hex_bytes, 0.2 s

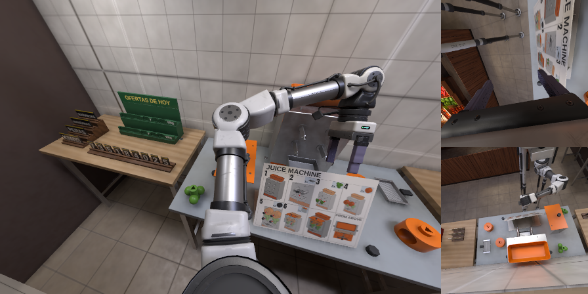R 352 317 297, -9 87 -49, 17 50 85, 95. Base. Camera 718, 0 65 76, 100 0 0

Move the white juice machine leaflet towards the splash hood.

7B6A4D895806807819805800800800
